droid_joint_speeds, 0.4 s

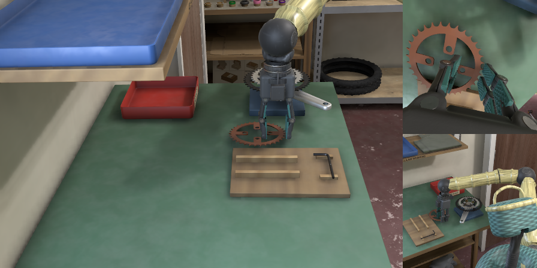R joints 124 49 58 106 -68 -75 -27, 729 -236 30, 2 9 -100, -97 25 0, 46. Torso joints 453. Camera 1052 818 667, -11 -86 -51, -99 16 -6

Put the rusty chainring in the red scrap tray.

[-0.01, -0.02, 0.05, -0.19, 0.05, -0.11, -0.14, 0.65, 0.000]
